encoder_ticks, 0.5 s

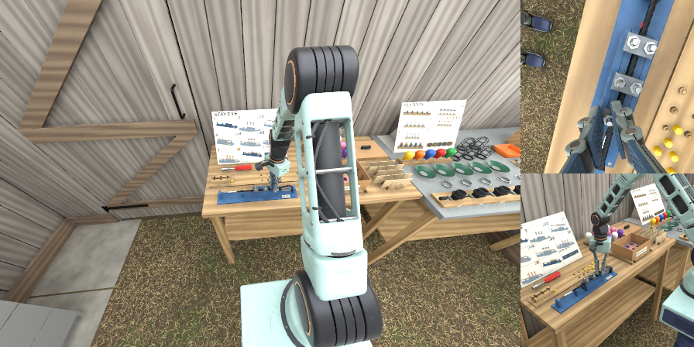R joints -1 38 -2 107 2 35 57, 511 -2 80, 1 0 -100, 86 52 1, 12. Torso joints 439. Base. Camera -1 126 725, 68 -8 -73, -12 -99 0
2034,2480,2027,3262,2072,2444,2697,12,439,0,0,2048

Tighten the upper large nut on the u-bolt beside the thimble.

2128,2480,2138,3268,1954,2446,2401,27,438,0,0,2048
